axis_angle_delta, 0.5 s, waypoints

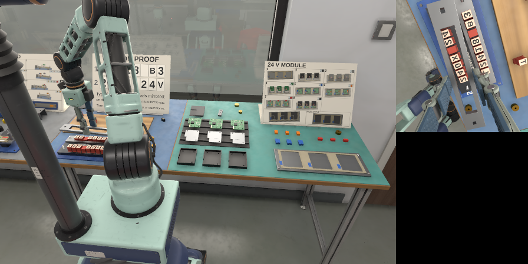R 381 313 134, 1 0 -100, 100 -9 1, 41. Base. Camera -451 -235 746, 80 10 -59, 11 -99 -2

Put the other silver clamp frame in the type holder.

position: -0.9 2.4 -6.4; rotation: 0.04 0.04 1.00 7.3; gripper: 3.1
base: 0.0 0.0 0.0
